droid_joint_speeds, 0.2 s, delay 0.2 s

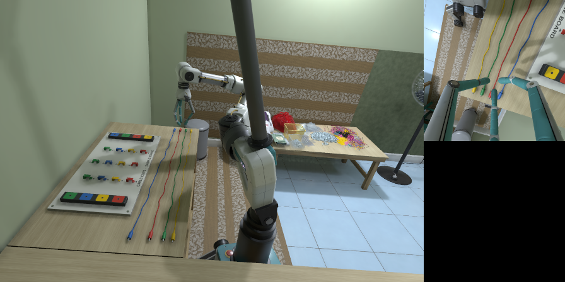R joints 96 127 -59 129 110 -101 30, 267 -576 96, 1 0 -100, 91 -41 1, 24, tips 0 -19 200, 16 9 200, -16 9 199. Torso joints 137. Base. Camera 466 718 732, -25 -83 -49, -97 24 8

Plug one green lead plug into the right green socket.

[-0.02, 0.00, -0.01, 0.00, -0.01, 0.03, 0.00, 0.86, 0.000, 0.000, 0.000, 0.000, 0.000, 0.000, 0.000, 0.000, 0.000, 0.000, 0.000, 0.000, 0.00]
